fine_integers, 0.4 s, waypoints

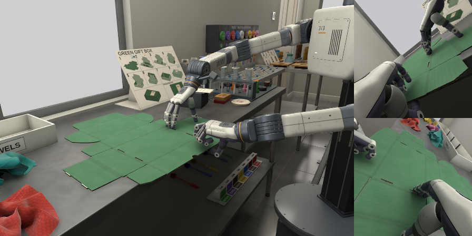R 736 21 15, -3 14 -99, 91 41 3, 96, tips 15 -12 123, 21 106 124, 4 105 126, -13 106 121, -28 105 102. L 720 206 -4, 43 -36 -83, -63 54 -56, 26, tips 17 -19 106, 16 -75 108, 6 -44 75, -10 -40 66, -21 -39 60. Base. Camera 950 902 348, -20 -92 -33, -98 21 -2
73637,2122,1520,-16420,-25559,-1552,9600,1524,-1180,12310,2116,10571,12422,441,10523,12641,-1257,10588,12133,-2826,10477,10199,71964,20629,-448,-11659,25300,-7777,2586,1652,-1855,10635,1627,-7529,10777,648,-4353,7468,-1003,-4008,6575,-2146,-3935,5991,0,0,0

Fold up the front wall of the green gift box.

73509,2041,-631,-16291,-25252,-817,9600,1671,-951,12386,2104,10525,12449,155,11823,12419,-1256,10695,12177,-2823,10488,10197,73054,19775,616,-11815,25575,-7349,2547,1660,-1843,10630,1622,-7541,10781,649,-4354,7478,-1005,-4008,6580,-2120,-3938,6001,5,7,6
